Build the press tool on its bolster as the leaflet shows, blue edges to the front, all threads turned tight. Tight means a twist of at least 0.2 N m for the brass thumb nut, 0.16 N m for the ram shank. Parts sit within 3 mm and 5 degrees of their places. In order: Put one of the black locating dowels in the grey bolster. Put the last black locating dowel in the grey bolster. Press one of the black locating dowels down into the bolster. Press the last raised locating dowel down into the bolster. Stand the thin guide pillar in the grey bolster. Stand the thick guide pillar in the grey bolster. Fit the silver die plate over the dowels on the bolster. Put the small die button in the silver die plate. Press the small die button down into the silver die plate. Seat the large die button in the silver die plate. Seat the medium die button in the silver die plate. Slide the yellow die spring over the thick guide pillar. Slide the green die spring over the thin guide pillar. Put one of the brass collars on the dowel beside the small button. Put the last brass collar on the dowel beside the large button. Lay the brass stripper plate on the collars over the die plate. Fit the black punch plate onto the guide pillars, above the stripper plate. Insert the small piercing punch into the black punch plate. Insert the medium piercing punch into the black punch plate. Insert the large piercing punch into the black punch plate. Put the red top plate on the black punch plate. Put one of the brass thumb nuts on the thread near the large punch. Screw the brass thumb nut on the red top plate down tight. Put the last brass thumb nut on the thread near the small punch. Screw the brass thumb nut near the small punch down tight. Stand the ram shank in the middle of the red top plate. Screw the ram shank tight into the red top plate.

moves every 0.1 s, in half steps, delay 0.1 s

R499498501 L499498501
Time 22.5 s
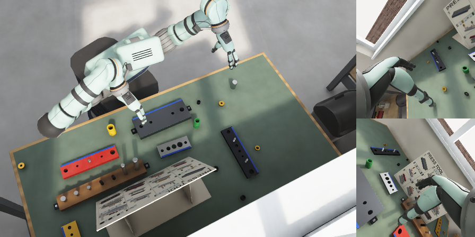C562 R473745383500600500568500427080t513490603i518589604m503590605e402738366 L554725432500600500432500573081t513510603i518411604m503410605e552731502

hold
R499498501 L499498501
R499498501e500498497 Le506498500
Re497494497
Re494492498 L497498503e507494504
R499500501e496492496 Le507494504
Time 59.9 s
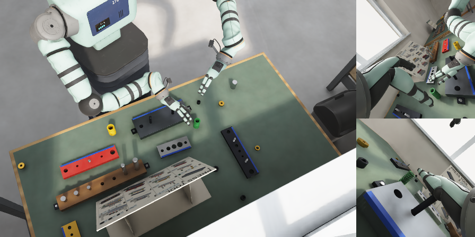C562 R516800407531588465559453434023t547587562i523620581m504626589e429754396 L540755421473593475541534584081t513510603i518411604m503410605e554723522

R497498500m500499500
Rm500503496
Rm500503496
hold
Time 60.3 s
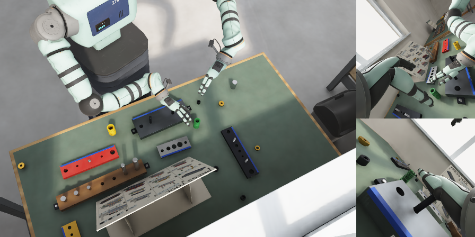C562 R516801407531588464559453434023t547587562i523620581m504625590e429754396 L540755421472593475541534584081t513510603i518411604m503410605e554723522

hold
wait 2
R497508497
R498520496
R498520496
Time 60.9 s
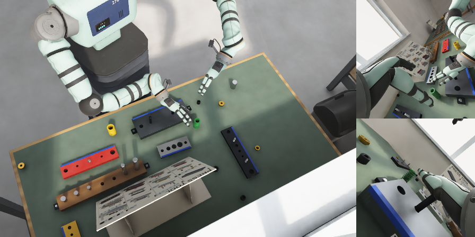C562 R516802406531588465559453434023t547587562i523620581m504626589e429754396 L540755421472593475541534584081t513510603i518411604m503410605e554723522

R499518499
R497520500
R497522500
R497524500
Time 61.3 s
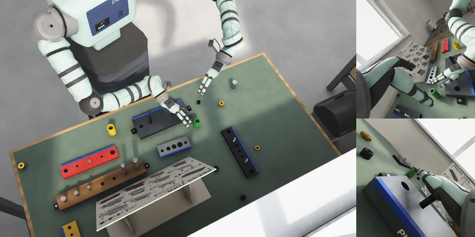C562 R516805406531588465559453434023t547587562i523620581m504626589e429755397 L540754421473593475541534584081t513510603i518411604m503410605e554723522

R497526500
R499524499
R497522500
hold
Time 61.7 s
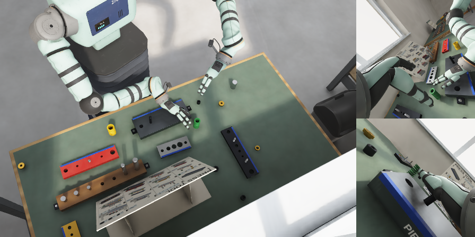C562 R516807406531589465559454434023t547587562i523620581m504626589e429756398 L540754421473593475541534584081t513510603i518411604m503410605e554723522

hold
R500510497m500499500
R498498496m500503496e501498499
R497478497e501492493
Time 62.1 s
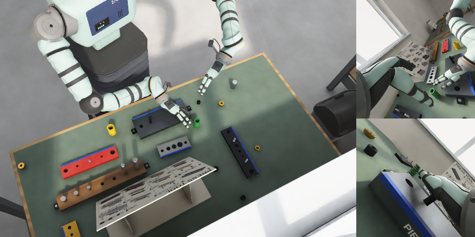C562 R516807406530589466560455434022t547587562i523620581m504625591e429756398 L540755421473593475541534584081t513510603i518411604m503410605e554723521

R499460499
R499460501m500503496
R495474503
R494486500m500499500
